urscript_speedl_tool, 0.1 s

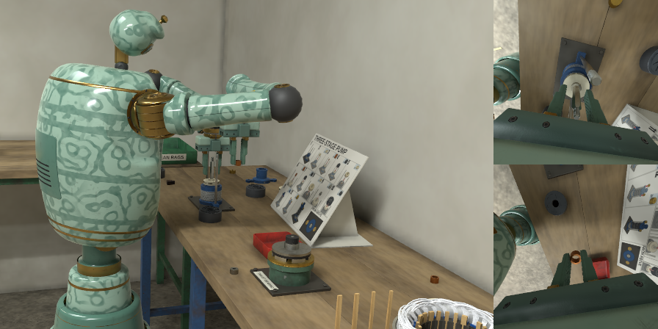R -9 344 1703, 0 100 0, 94 0 35, 19. L -99 440 1971, 0 100 0, 94 0 34, 34. Base. Camera 1412, 1 20 98, 100 -5 0

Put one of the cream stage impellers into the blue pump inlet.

speedl(in_tool([0.041, 0.001, -0.002, 0.00, 0.00, 0.00]), a=5) # right
rq_move(255) # right
speedl(in_tool([0.033, -0.012, -0.221, 0.00, 0.00, 0.00]), a=5) # left
rq_move(176) # left
set_base([0.000, 0.000, 0.00])
